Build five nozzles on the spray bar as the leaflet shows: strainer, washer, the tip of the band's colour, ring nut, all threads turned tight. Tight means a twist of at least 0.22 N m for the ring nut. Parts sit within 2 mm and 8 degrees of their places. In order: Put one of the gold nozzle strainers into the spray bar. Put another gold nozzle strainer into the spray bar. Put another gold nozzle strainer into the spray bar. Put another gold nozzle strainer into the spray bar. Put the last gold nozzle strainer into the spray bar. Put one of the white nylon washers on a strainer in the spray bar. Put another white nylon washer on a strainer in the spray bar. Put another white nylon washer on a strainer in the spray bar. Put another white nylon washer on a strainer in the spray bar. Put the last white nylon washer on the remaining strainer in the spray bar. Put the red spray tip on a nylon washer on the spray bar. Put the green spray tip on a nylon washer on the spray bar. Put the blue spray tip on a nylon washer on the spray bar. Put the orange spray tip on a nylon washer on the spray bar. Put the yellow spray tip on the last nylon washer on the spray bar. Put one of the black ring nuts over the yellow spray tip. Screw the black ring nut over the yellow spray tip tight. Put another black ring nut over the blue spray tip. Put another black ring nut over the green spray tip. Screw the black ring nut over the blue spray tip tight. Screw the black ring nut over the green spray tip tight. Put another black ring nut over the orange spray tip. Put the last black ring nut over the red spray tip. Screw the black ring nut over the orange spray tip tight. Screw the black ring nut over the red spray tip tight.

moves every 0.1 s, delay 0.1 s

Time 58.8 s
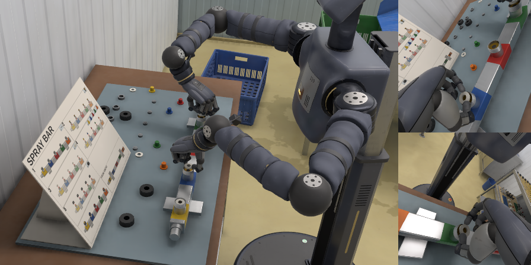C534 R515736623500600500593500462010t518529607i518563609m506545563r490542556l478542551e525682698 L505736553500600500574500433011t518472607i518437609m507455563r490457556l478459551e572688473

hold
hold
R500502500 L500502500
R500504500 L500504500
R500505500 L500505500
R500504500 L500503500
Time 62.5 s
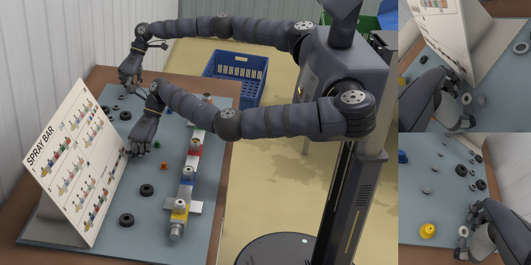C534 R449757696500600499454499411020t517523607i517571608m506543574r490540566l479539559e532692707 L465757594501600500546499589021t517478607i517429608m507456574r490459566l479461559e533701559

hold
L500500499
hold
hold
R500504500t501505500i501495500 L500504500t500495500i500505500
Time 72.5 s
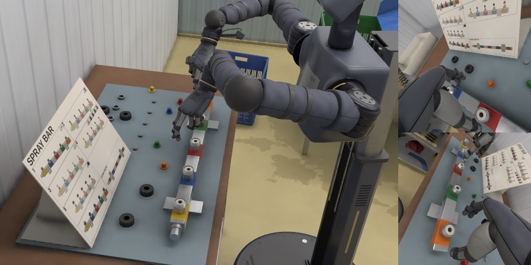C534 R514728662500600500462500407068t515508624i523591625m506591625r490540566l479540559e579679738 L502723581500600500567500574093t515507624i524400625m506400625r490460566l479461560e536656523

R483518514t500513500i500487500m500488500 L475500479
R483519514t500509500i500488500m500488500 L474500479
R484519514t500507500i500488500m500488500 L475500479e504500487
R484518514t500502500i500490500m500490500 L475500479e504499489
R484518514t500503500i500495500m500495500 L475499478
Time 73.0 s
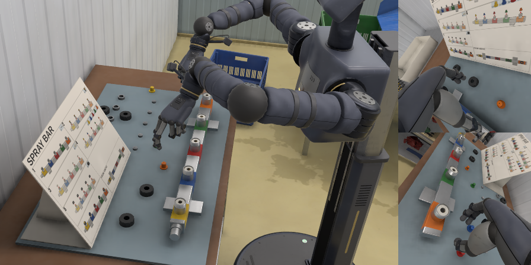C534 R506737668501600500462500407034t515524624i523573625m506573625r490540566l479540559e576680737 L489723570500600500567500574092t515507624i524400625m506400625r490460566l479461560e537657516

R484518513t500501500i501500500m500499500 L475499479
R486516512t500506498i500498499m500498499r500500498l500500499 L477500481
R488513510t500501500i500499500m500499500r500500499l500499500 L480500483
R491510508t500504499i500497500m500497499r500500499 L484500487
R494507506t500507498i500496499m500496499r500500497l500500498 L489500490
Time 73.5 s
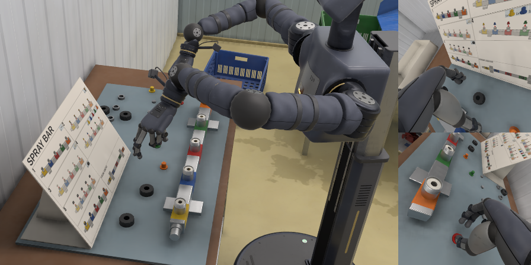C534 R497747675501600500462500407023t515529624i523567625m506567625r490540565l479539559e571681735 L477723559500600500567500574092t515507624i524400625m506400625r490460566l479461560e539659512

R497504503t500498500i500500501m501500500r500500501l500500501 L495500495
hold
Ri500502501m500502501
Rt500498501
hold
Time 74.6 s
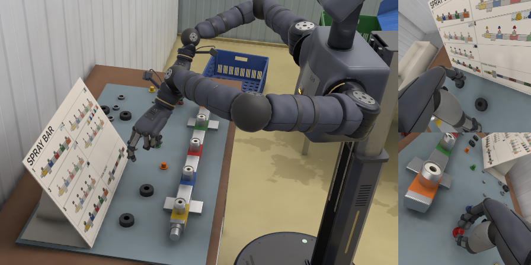C534 R495753676500600500462500407013t515532624i524559625m506561625r490540566l478539560e569683735 L474723556500600500567500574092t515507624i524400625m506400625r490460566l479461560e539659511

Rt500504500m500495500
R500500500t500501500i500499500m500499500
Rt500505498i499498499m500498499r500500499l500500499
Rt501510497i499497498m500497498r500500497l501500497
Rt501512496i499495498m500495497
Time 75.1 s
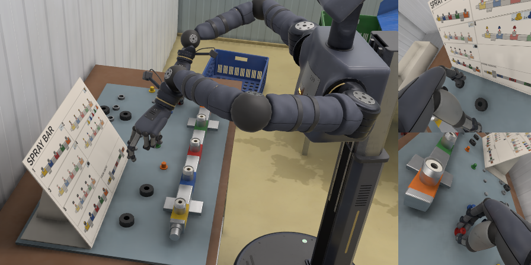C534 R495753676500600500462500407008t515534624i524556626m506558626r490540565l478539559e569683735 L474723556500600500567500574092t515507624i524400625m506400625r490460566l479461560e539659511

Rr500500497l501501497
Ri499494498m500494498r500500497l501501497
R500498499
R501492495r500500497l500500498
R502485488
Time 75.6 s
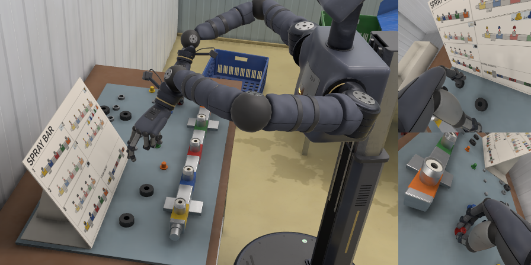C534 R495753676500600500462500407006t516535624i524555625m507558625r490540561l479540555e569683735 L474723556500600500567500574092t515507624i524400625m506400625r490460566l479461560e539659511

R503482474i499495498m499494497r500501497l500500498
R505482461e488496497
R505483454e484495495
R505483453r499501498l500501499e481495494
R506484453
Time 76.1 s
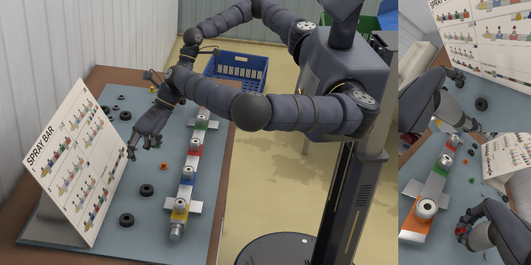C534 R498743658500600500462500407006t516535624i524555625m506558625r490541558l479540552e562680732 L474723556500600500567500574092t515507624i524400625m506400625r490460566l479461560e539659511

R506483454
R506483454r500502499l500501499
R505483454
R506484453499500500500
R506484453
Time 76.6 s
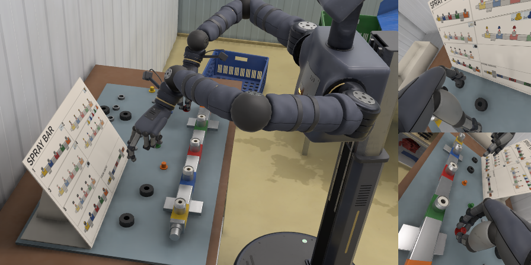C534 R502735635500600500462500407006t516535624i524555625m506558625r490543556l478542551e550679725 L474723556500600500567500574092t515507624i524400625m506400625r490460566l479461560e539659511

R506485453e467491474
R506487453e467487470
R506490452e467490467 Le501499500
R506492452
R505496452
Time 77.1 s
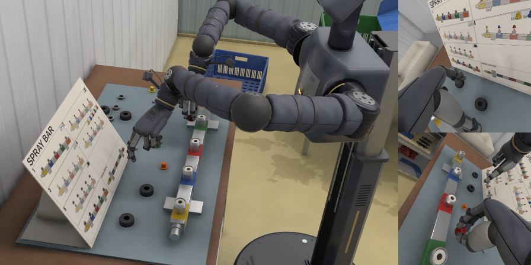C534 R507727606500600500462500407006t516535624i524555625m506558625r490543556l478542551e529674705 L474723556500600500567500574092t515507624i524400625m506400625r490460566l479461560e539659511

R505502455 L500500500
R504508467
R503511480
R502508491
hold
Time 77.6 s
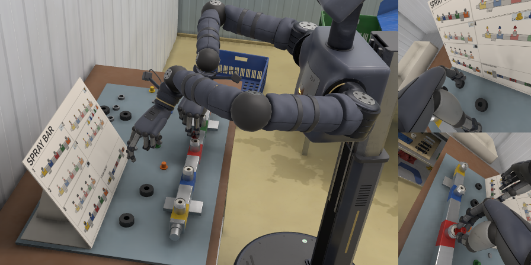C534 R510730588500600500462500407006t516535624i524555625m506558625r490543556l478542551e521676691 L474723556500600500567500574092t515507624i524400625m506400625r490460566l479461560e539659511

hold
hold
hold
hold
hold
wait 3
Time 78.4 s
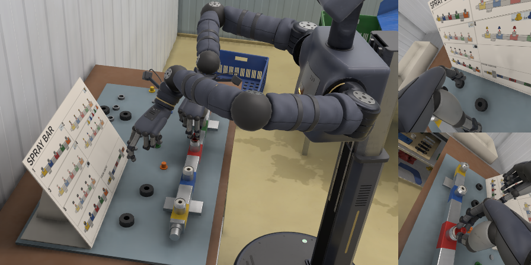C534 R510730588500600499462500407006t516535624i524555625m506558625r490543556l478542551e521676691 L474723556500600500567500574092t515507624i524400625m506400625r490460566l479461560e539659511

Rt499510497m500494497
hold
hold
R500503500
R500506499
R500506499
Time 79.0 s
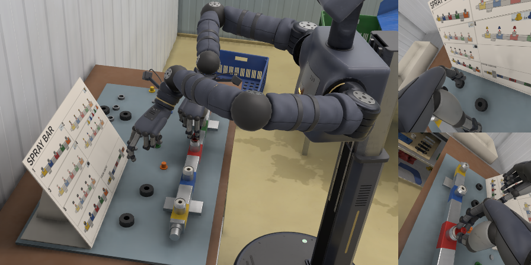C534 R510731588500600500462500407006t515535624i524554625m506558625r490543556l478542551e521676691 L474723556500600500567500574092t515507624i524400625m506400625r490460566l479461560e539659511

R500505500
hold
R499503500501500500500
hold
hold
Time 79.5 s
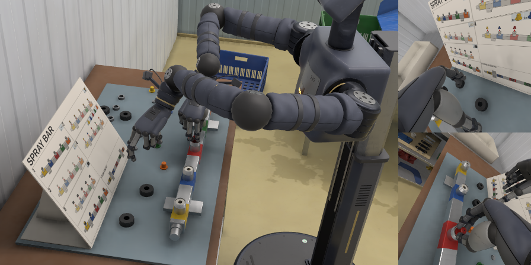C534 R510733587500600500462500407006t515535624i524554625m506558625r490543556l478542551e521677690 L474723556500600500567500574092t515507624i524400625m506400625r490460566l479461560e539659511

R500501501t500508497i499498499m500496498
Rt500503500i500499500m500498500
R500500500t500499500i500501500m500501500
R500499500t500498500i500502500m500502500
R500491500t500497500i500503500m500503500e501491502
R497483502t500496500i500504500m500504500
R485485510t500494500i500509500m500506500r500498504l500499504
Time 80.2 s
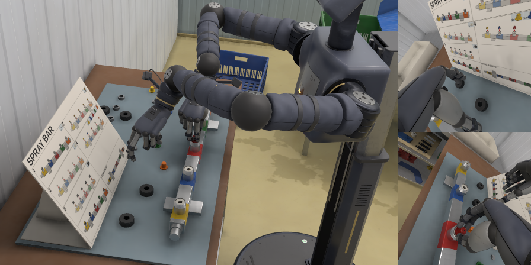C534 R510730588500600500462500407012t515532624i524557625m506561625r490543556l478542551e521674691 L474723556500600500567500574092t515507624i524400625m506400625r490460566l479461560e539660511

R472494519r500499503l500499503
R465507524i500506500r500498507l501498506
R463516526r500499504l501499503
R463521525m500501500r500500504l500500503e505512510
R465523523r500500502l500500502e503510506
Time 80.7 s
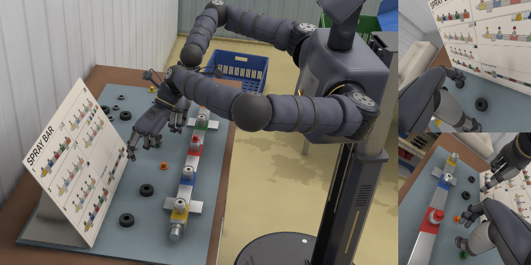C534 R495731597500600500462500407024t515527624i524566625m506566625r490541562l478539557e524677696 L474723556500600500567500574092t515507624i524400625m506400625r490460566l479461560e539659511

R469527521r500500502
R474530518r500500502
R483527511r500500502l501500501
R493523505r500499501
R498513501
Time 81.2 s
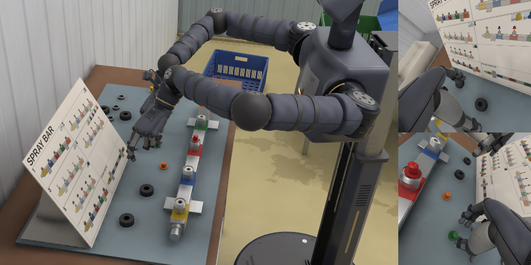C534 R479745607500600500462500407025t515527624i524566625m506567625r490541565l478539559e525684698 L474723556500600500567500574092t515507624i524400625m506400625r490460566l479461560e539659511

hold
hold
hold
R500505500t500504500i500498500m500496500
R500511500t500505500i500497500
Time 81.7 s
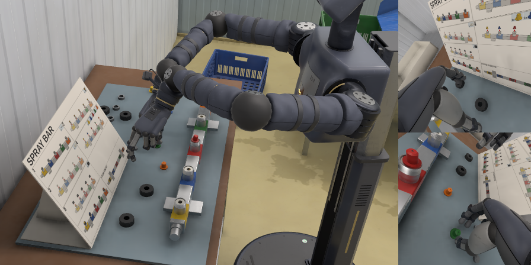C534 R478750607500600500462500407024t515527624i524566625m506566625r490540566l479539559e525687697 L474723556500600500567500574092t515507624i524400625m506400625r490460566l479461560e539659511

R501512500m500495500
R501509500t500504500i500497500m500495500
Rt500504500i500497500m500495500
R500501500t500504500i500497500m500495500
Rt500504500i500497500m500495500
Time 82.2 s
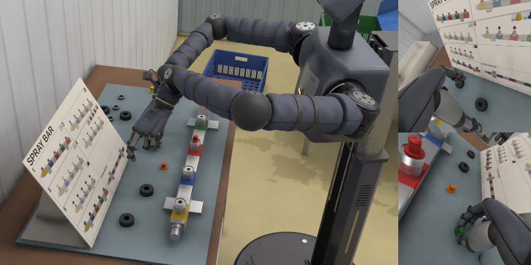C534 R478753607500600500462500407012t515533624i524562625m506559625r490540566l479539559e525689697 L474723556500600500567500574092t515507624i524400625m506400625r490460566l479461560e539659511

Rt500499500i500497501m501500500
Ri500497501
Ri499495500m500501499
Ri499493500
Rt500503499i499498499m500498499
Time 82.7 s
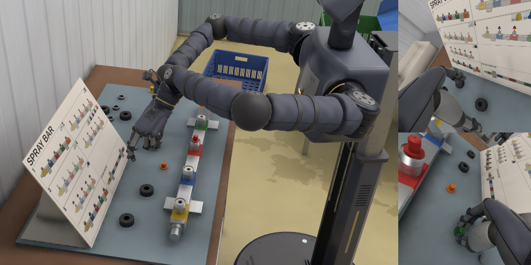C534 R478753607500600500462500407010t515532625i524556626m506559625r490540566l479539559e525689697 L474723556500600500567500574092t515507624i524400625m506400625r490460566l479461560e539659511

R501498500t501508498i499498498m500496499r500500499l500500499
R503491502m500497499r500500497l500500497
R508482504e504489508
R519475507t501507498i500496499r500500497l500500498e509483516
R529471511t500508498m499497499r500500497l501501498
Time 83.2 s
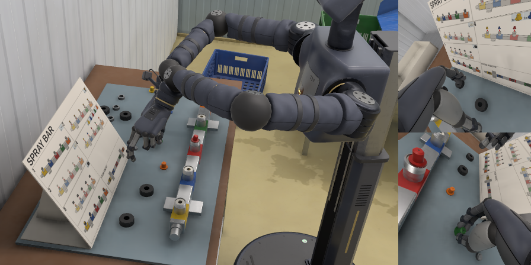C534 R481748608500600500462500407008t515534624i523557625m507558625r490540563l479539557e526686699 L474723556500600500567500574092t515507624i524400625m506400625r490460566l479461560e539659511

R534470514i499495499m499496499l501501498
R535470514t500509497m500495498r500500497l501501498
R536471514t501510497i499495498l500500498
R536473514t501511497r500501497l500500498
R538479515m499494497l500500498e524489522
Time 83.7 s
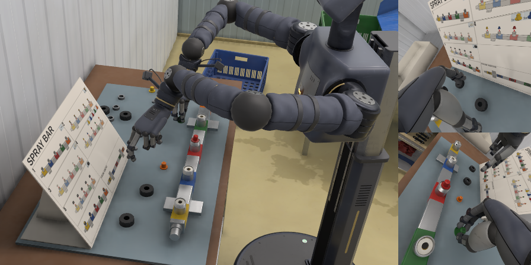C534 R501730617499600500462500407007t515535624i524556625m507557625r490540559l479540553e538677715 L474723556500600500567500574092t515507624i524400625m506400625r490460566l479461560e539659511

R538487515l500501498
R528500511t501510497r500501499
R516510506
R507510502t500508497i499496499m500496498r499501499
Rt500507498i499497499r499501499
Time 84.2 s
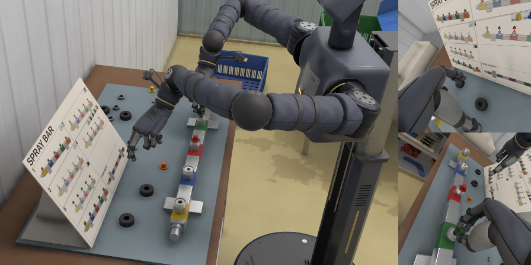C534 R514730623500600500462500407006t515535624i524556625m506557625r490542557l478541551e545677722 L474723556500600500567500574092t515507624i524400625m506400625r490460566l479461560e539659511

hold
Rt500507498
Rr500501500
hold
hold
R500503500
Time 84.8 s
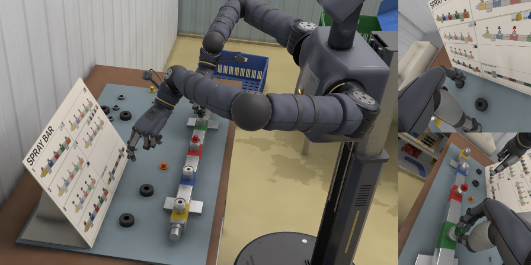C534 R514730623500600500462500407007t515535624i524556625m506557625r490543556l478541551e545677722 L474723556500600500567500574092t515507624i524400625m506400625r490460566l479461560e539659511

R500506500
R500506501
R500504500
R500503500
hold
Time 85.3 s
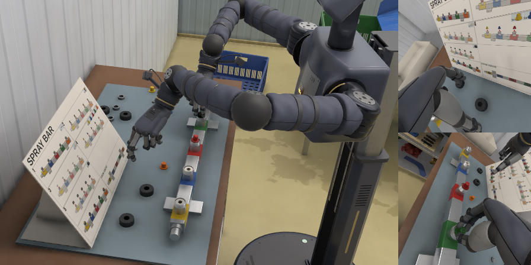C534 R514733623500600500462500407007t515535624i524556625m506557624r490543556l478541551e545678722 L474723556500600500567500574092t515507624i524400625m506400625r490460566l479461560e539659511

Rt500509498i499496499
Rt500510497m500495498
Rt500508498m500496499 L500500499
R500501500t500503499i500499499m500499499 L503500494
R500500500t500499500i500501500m500501500 L507500487
Rt500497500i500502500m500502500 L511500478
R500499500t500496500i500503500m500503500 L514500472
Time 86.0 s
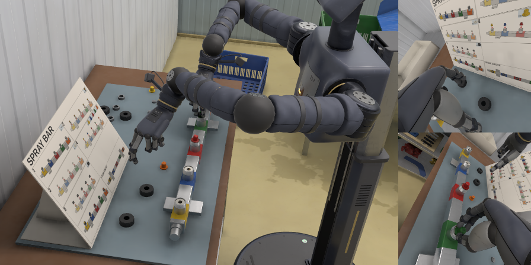C534 R514733623500600500462500407010t515533624i524557625m506558624r490543556l478541551e545678722 L477723551500600500567500574092t515507624i524400625m506400625r490460566l479461560e542659506

R500491500t500496500i500504500m500504500 L517500468e518496471
R499482502t500495500i500509500m500507500r500499502l500500503 L518500467e520497470
R492482513i500507500m500506501r500497504l500499503 L518499467e522499470
R483489525r500498506l501498506 L518500466e524500470
R477500532r500499503 L518500467e525501472
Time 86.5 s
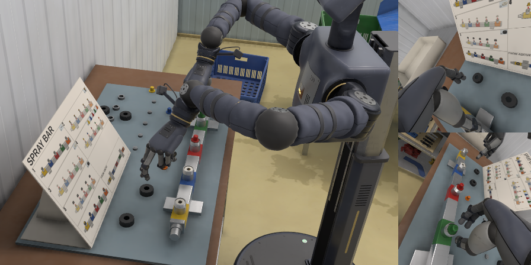C534 R510726628500600500462500407024t515527624i524566625m506566625r490540561l478540555e549676725 L487723533500600500567500574092t515507624i524400625m506400625r490460566l479461560e554658490

R474510536r500500502l500500503 L517500467e526502473
R474516537r500500502l500500502 L517500466e528503474
R474518536 L517500466
R475519535r500500502 L518500466
R475521534r500500502l501500501 L518500467
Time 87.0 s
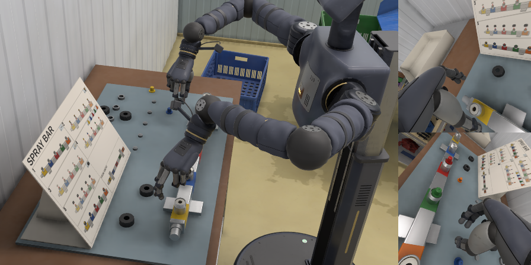C534 R496733646500600500462500407024t515527624i524567625m506566625r490540564l478539559e555678728 L497723516500600500567500574092t515507624i524400625m506400625r490460566l479461560e567659478

R477525531r500500502 L517500468
R481528527 L515500471
R488526517 L511500477
R495522508 L508500484
R498512503 L504500492
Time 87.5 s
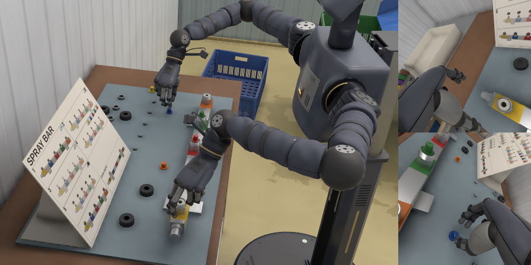C534 R486747659500600500462500407024t515527624i524567625m506566625r490540566l479539559e555683728 L505723501500600500567500574092t515507624i524400625m506400625r490460566l479461560e584664469

R500504501
R500500500
hold
R500500500t500504500i500496500m501496500
R500505500t500505500i500495500m501495500
R500510500i500495500m500495500e498499499
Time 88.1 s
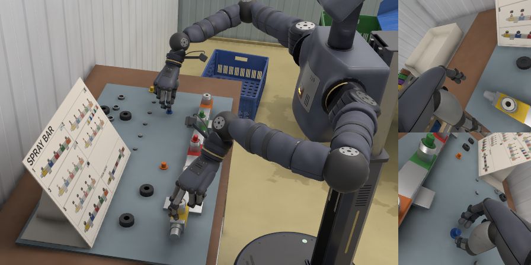C534 R486750659500600500462500407018t515530624i524563625m507563625r490540566l479539559e555684728 L506723500500600500567500574092t515507624i524400625m506400625r490460566l479461560e586665468

R500511500t500504500i500495500m500495500
R500509500t500504500i500495500m500495500
Rt500504500i500495500m500495500
Rt500502500i499494500m500494500
Rt500503499i499498499m500498499
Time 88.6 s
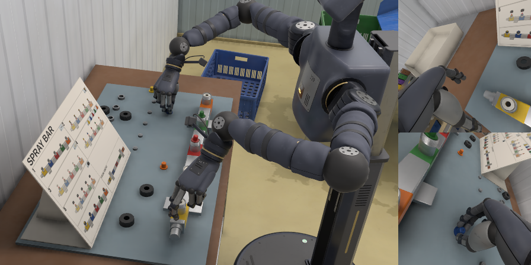C534 R486753659500600500462500407009t515533625i524557626m507557626r490540566l479539559e554684727 L506723500500600500567500574092t515507624i524400625m506400625r490460566l479461560e586665468

Rt501508497i499498498m500498498r500500498l500500499
R500501500t501513496i499497498m499497497r500500497l500500497
Ri499495498
Rm500495498r500500497l501500497
Ri499494498m500495498r500500497
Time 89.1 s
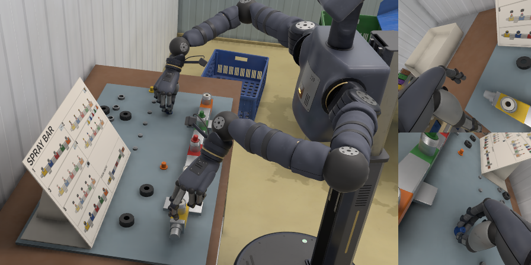C534 R486753659500600500462500407007t515535624i524558625m506557625r490540563l479540557e554684727 L506723500500600500567500574092t515507624i524400625m506400625r490460566l479461560e586665468

R500499499t501509497l501501498
R501492494r500500497l500500498
R502485486
R504483471r500501497l500500498
R506484457
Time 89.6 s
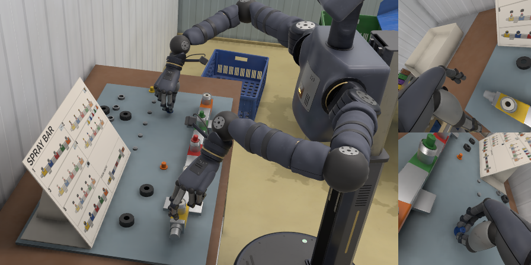C534 R487748653500600500462500407007t515535624i524557625m506557625r490540559l479540553e552683726 L506723500500600500567500574092t515507624i524400625m506400625r490460566l479461560e586665468

R506485451 L500500499
R506485450t500510497r500501499l500501499e475494483
R507486450e473491480
R507486450499500500500e472492477
R507486450r499501499l500501499e473493475
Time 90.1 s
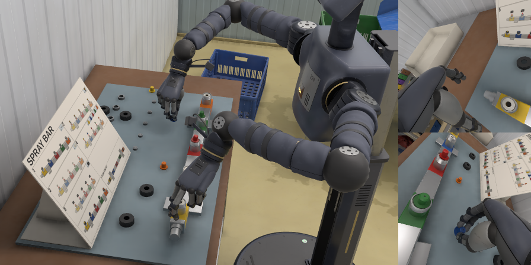C534 R492741625500600500462500407007t515535624i524557625m506557625r490542557l478541552e539680716 L506723500500600500567500574092t515507624i524400625m506400625r490460566l479461560e586665468

R508486450e473493473
R507486450e473492469 Le500495501
R507486450
R507486450
R507486450
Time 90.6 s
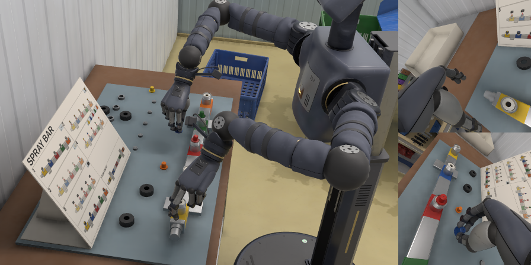C534 R497733597500600500462500407007t515535624i524557625m506557625r490542556l478542551e524676697 L506723500500600500567500574092t515507624i524400625m506400625r490460566l479461560e586664468

R507486450e479489459
R507488450
R507490450
R507493449
R507497449
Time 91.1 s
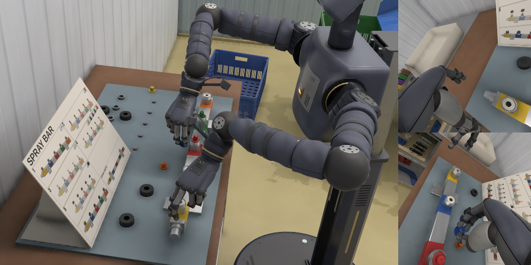C534 R502727569500600500462500407007t515535624i524557625m506557625r490542556l478542551e515672672 L506723500500600500567500574092t515507624i524400625m506400625r490460566l479461560e586664468

R507501452e493497455
R505507464
R503512478
R502509491
hold
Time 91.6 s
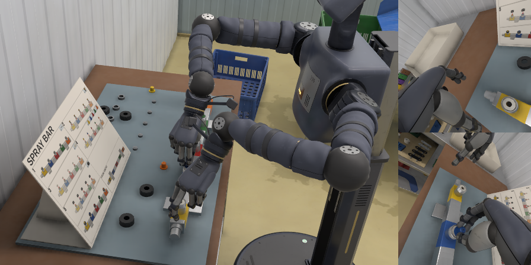C534 R505730552500600500462500407007t515535624i524557625m506557625r490542556l478542551e514673656 L506723500500600500567500574092t515507624i524400625m506400625r490460566l479461560e586664468

R500500501
R500500500
hold
hold
hold
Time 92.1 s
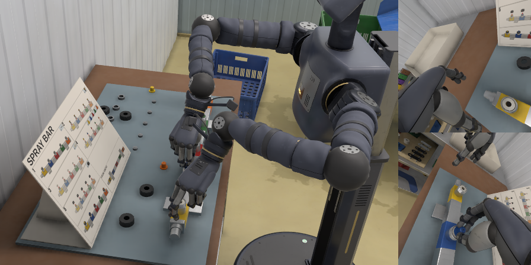C534 R505730552500600500462500407007t515535624i524557625m506557625r490542556l478542551e514673655 L506723500500600500567500574092t515507624i524400625m506400625r490460566l479461560e586664468

R500502501
R500505500
R500506500
R499505500
hold
hold
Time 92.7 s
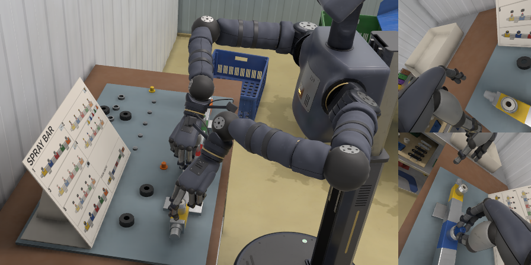C534 R505732552500600499462500407007t515535624i524557625m506557625r490542556l478542551e514675655 L506723500500600500567500574092t515507624i524400625m506400625r490460566l479461560e586664468

hold
hold
hold
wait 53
R501501500
hold
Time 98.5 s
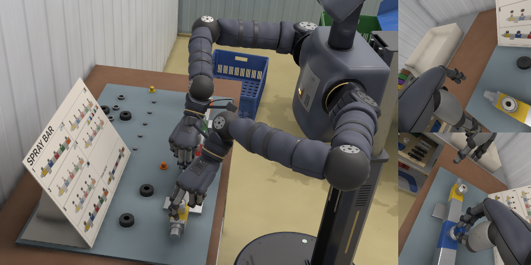C534 R505732552500600499462500407007t515535624i524557625m506557625r490542556l478542551e514675655 L506723500500600500567500574092t515507624i524400625m506400625r490460566l479461560e586664468

R501501500
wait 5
Rt500505498i499497499m500498499
Rt500501500i500499500m500499500
Rt500499500i500502500m500501500
R500499500t500497500i500503500m500503500
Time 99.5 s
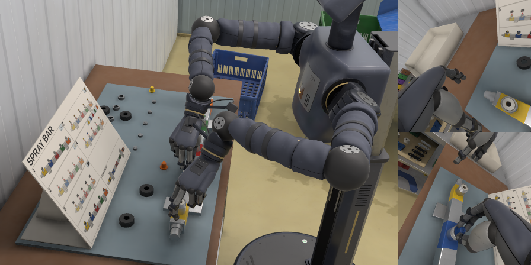C534 R505732552500600500462500407008t515534624i524557625m506557625r490542556l478542551e514675655 L506723500500600500567500574092t515507624i524400625m506400625r490460566l479461560e586664468

R500490501t500496500i500504500m500504500
R499481502t500493500i500507500m500509500r500499502l500499501
R493478511t500496500i500506500m500507500r501497503l501498505
R486483522t500497500r500499506l500499503
R481500530i500502500r500499504l501498503
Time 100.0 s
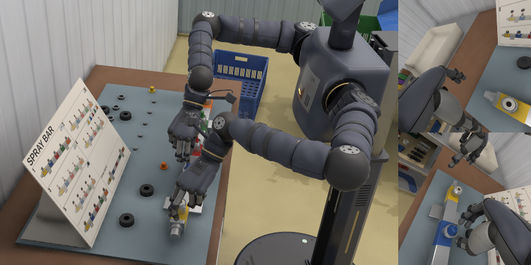C534 R503725555500600500462500407023t515528624i524565625m506566625r490540559l478540554e514672657 L506723500500600500567500574092t515507624i524400625m506400625r490460566l479461560e586664468

R478518533r500500503l501498503e503508528
R478529532r500500502e503513524
R480532530r500500502
R482534528r500500502l500500502
R483534525r500500502
